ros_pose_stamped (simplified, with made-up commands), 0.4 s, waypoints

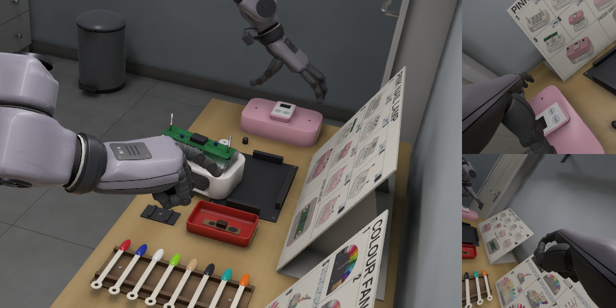R 329 -200 293, 35 33 -88, 64 60 48, 0, tips 32 78 95, 26 110 122, 5 41 64, -11 37 59, -27 36 54. L 317 557 97, -1 1 -100, -100 2 1, 96, tips 15 37 108, 29 -132 105, 5 -133 106, -18 -127 106, -44 -120 88. Base. Camera 539 -784 759, -21 82 -53, 95 30 10
right_pose: {position: {x: 0.3292, y: -0.2001, z: 0.2925}, orientation: {x: 0.386, y: 0.888, z: 0.228, w: 0.100}}
right_gripper: {position: 0.0000}
right_thumb: {thumb_x: 0.0325, thumb_y: 0.0778, thumb_z: 0.0948}
right_index: {index_x: 0.0264, index_y: 0.1101, index_z: 0.1218}
right_middle: {middle_x: 0.0050, middle_y: 0.0405, middle_z: 0.0638}
right_ring: {ring_x: -0.0112, ring_y: 0.0374, ring_z: 0.0586}
right_little: {little_x: -0.0268, little_y: 0.0360, little_z: 0.0543}
left_pose: {position: {x: 0.3174, y: 0.5565, z: 0.0971}, orientation: {x: -0.699, y: 0.715, z: 0.006, w: 0.001}}
left_gripper: {position: 0.0960}
left_thumb: {thumb_x: 0.0155, thumb_y: 0.0372, thumb_z: 0.1075}
left_index: {index_x: 0.0290, index_y: -0.1320, index_z: 0.1046}
left_middle: {middle_x: 0.0050, middle_y: -0.1326, middle_z: 0.1057}
left_ring: {ring_x: -0.0183, ring_y: -0.1268, ring_z: 0.1057}
left_little: {little_x: -0.0438, little_y: -0.1203, little_z: 0.0879}
base: {forward: 0.0000, left: 0.0000, turn_left: 0.000}

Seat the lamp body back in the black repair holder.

right_thumb: {thumb_x: 0.0324, thumb_y: 0.0786, thumb_z: 0.0947}
right_index: {index_x: 0.0267, index_y: 0.1102, index_z: 0.1217}
right_middle: {middle_x: 0.0050, middle_y: 0.0405, middle_z: 0.0637}
right_ring: {ring_x: -0.0111, ring_y: 0.0372, ring_z: 0.0584}
right_little: {little_x: -0.0267, little_y: 0.0360, little_z: 0.0542}
left_pose: {position: {x: 0.3173, y: 0.5565, z: 0.0971}, orientation: {x: -0.699, y: 0.715, z: 0.006, w: 0.001}}
left_thumb: {thumb_x: 0.0157, thumb_y: 0.0374, thumb_z: 0.1070}
left_index: {index_x: 0.0295, index_y: -0.1322, index_z: 0.1043}
left_middle: {middle_x: 0.0050, middle_y: -0.1337, middle_z: 0.1048}
left_ring: {ring_x: -0.0189, ring_y: -0.1327, ring_z: 0.1018}
left_little: {little_x: -0.0448, little_y: -0.1253, little_z: 0.0809}
base: {forward: 0.0000, left: -0.0064, turn_left: 0.000}
